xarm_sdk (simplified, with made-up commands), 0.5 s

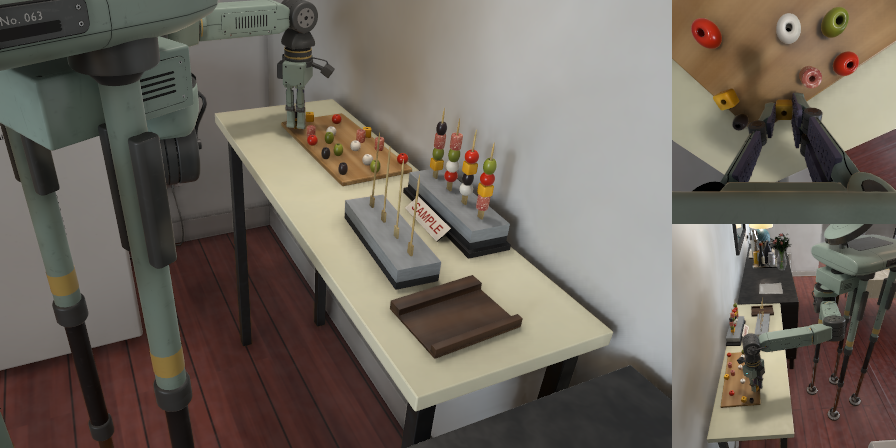R 776 214 46, 0 0 -100, -89 -45 0, 20. Base. Camera -249 -710 598, 67 52 -53, 63 -78 4
arm.set_servo_cartesian([776.4, 214.4, 45.6, -179.8, 0.0, -63.2])
arm.set_gripper_position(144)
base.move(0.0, 0.0, 0.0)

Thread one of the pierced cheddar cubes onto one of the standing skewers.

arm.set_servo_cartesian([746.0, 163.2, 124.7, -179.8, 0.2, -58.0])
arm.set_gripper_position(142)
